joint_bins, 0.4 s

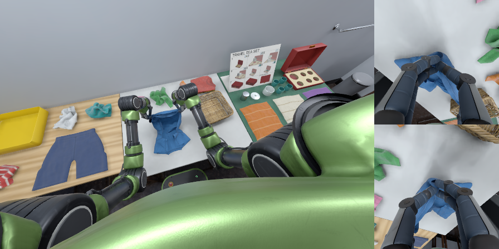R joints -12 9 107 14 -79 160, 549 -94 943, -1 0 -100, -82 -57 1, 0, tips 0 -6 146, 12 5 147, -12 4 147. L joints -10 9 107 16 -80 158, 552 108 943, -2 0 -100, 82 -57 -2, 0, tips 0 6 144, 12 -2 146, -12 -3 146. Torso joints 673. Base. Camera 94 -17 1658, 42 -12 -90, -27 -96 0

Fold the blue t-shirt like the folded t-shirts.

131 153 77 123 143 137 0 128 128 128 128 128 128 128 128 128 130 152 77 123 143 137 0 128 128 128 128 128 128 128 128 128 128 128 128 128
